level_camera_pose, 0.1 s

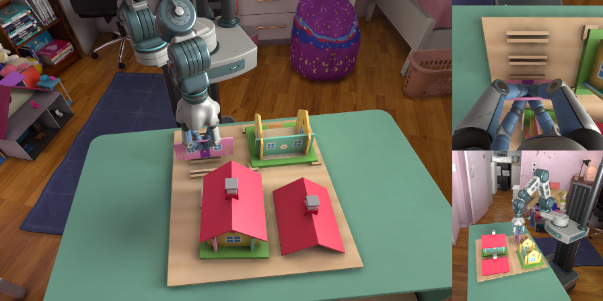R -93 585 523, 0 100 0, 76 0 -65, 7, tips 0 -12 157, 13 0 156, 0 14 157, -14 0 156. Camera 683, -4 77 64, 100 5 0
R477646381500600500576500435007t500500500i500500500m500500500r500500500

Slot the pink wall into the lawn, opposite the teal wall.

R477637381500600500576500435000t500518489i475500484m500473482r526500483
